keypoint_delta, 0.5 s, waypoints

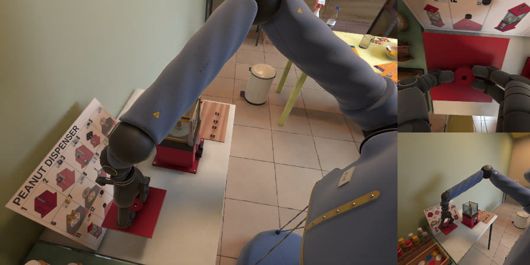R -166 689 299, 0 100 0, 19 0 98, 33, tips 0 -30 158, 15 25 160, -15 26 160. Base. Camera 788, 4 74 67, 100 -5 0

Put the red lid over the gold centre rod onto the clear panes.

R544335608504500515498500486t500511496i500490496m500489496 B500500500
